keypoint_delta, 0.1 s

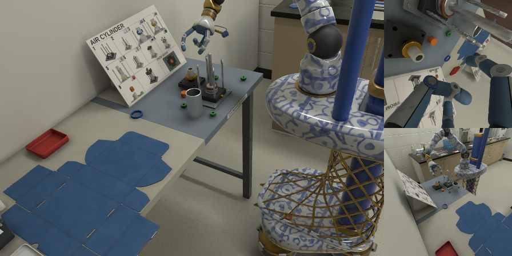R -48 600 1262, -42 63 -65, -34 -78 -53, 60, tips 0 28 102, 37 21 146, -37 21 146. Base. Camera 1580, -6 61 79, 100 10 0

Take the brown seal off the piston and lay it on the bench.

R523465472501502500499495495t500500499i501500500m500500500 B500500500
